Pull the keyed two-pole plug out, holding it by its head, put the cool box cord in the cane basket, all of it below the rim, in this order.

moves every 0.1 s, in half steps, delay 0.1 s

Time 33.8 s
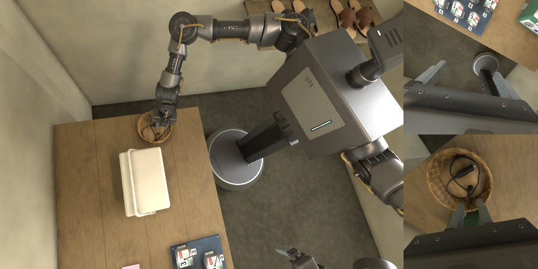C570 R502764340485598485599515498030e520660399 L603670201500600500457500590110e664585199

R505432505
R503464505
R502490502
hold
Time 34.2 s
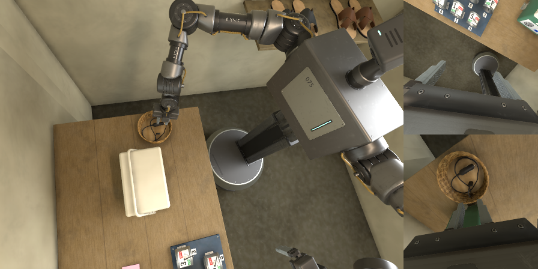C570 R503753341485598485599514498030e519651403 L603670201500600500457500590110e664585199

hold
hold
hold
hold
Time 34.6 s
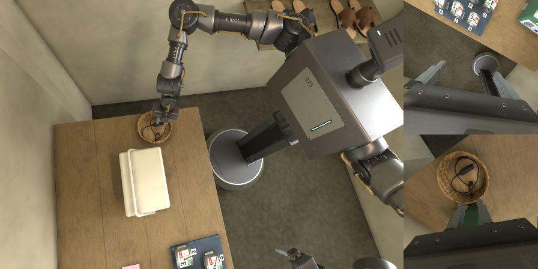C570 R503753341486598485599514498030e519651403 L603670201500600500457500590110e664585199

hold
hold
hold
hold
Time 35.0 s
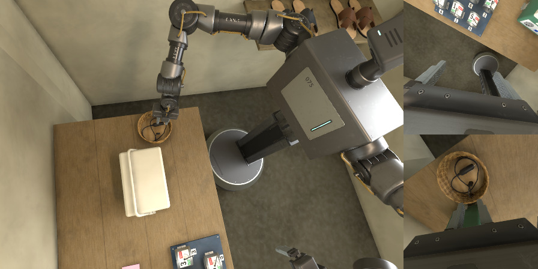C570 R503753341486598485599514498030e519651403 L603670201500600500457500590110e664585199

hold
hold
hold
hold
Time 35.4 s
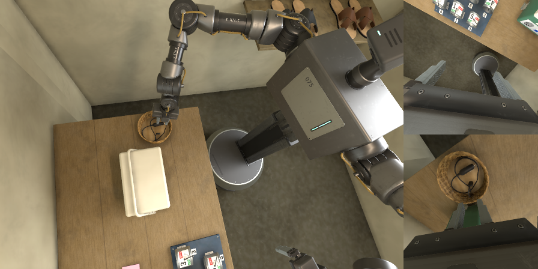C570 R503753341486598485599514498030e519651403 L603670201500600500457500590110e664585199

done
